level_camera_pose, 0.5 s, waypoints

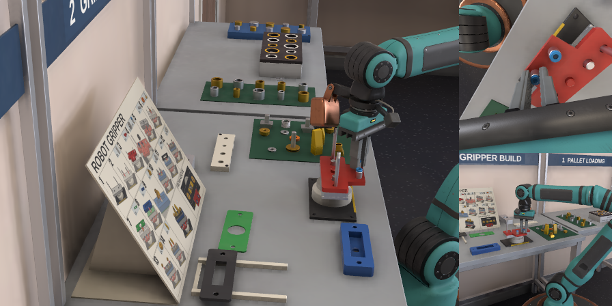R 304 711 1447, -1 100 0, -71 -1 -71, 14. Camera 798, 1 43 90, 100 -3 0
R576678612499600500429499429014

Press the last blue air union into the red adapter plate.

R576679612493600500430495429000
